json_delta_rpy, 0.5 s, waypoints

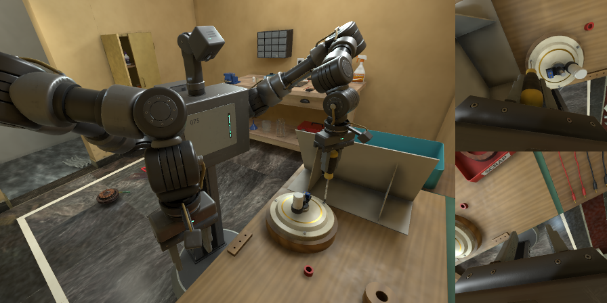R 490 -271 247, 1 0 -100, 0 -100 0, 56. L 463 231 231, 0 0 -100, -26 -97 0, 29. Base. Camera 783 -356 634, -74 47 -48, 57 82 -7

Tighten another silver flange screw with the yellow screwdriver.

{"right": {"position": {"x": -0.2, "y": -0.1, "z": -0.4}}, "left": {"position": {"x": 2.5, "y": -3.8, "z": 0.5}, "rotation": {"roll": 0.0, "pitch": 0.0, "yaw": 72.0}, "grip": 0.00}}
